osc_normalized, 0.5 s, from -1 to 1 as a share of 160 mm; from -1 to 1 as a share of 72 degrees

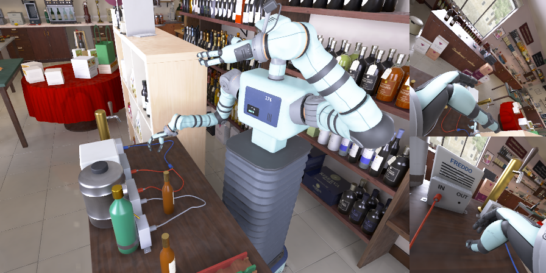R 370 -433 79, 34 11 -93, 72 -67 18, 26, tips 13 20 104, 18 59 106, 4 59 105. L 427 93 698, -17 -99 -4, -90 14 42, 81, tips 13 10 103, 18 -89 104, 3 -89 105. Base. Camera 880 604 822, -55 -67 -50, -78 63 2

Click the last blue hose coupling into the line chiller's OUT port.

[-0.184, 0.276, -0.133, 0.027, 0.036, 0.269, 0.35, 0.000, 0.000, 0.000, 0.000, 0.000, 0.000, 0.000, 0.000, 0.000, 0.000, 0.000, 0.000, 0.000, 0.000, 0.000, -1.00, 0.000, 0.000, 0.000, 0.000, 0.000, 0.000, 0.000, 0.000, 0.000, 0.000, 0.000, 0.000]
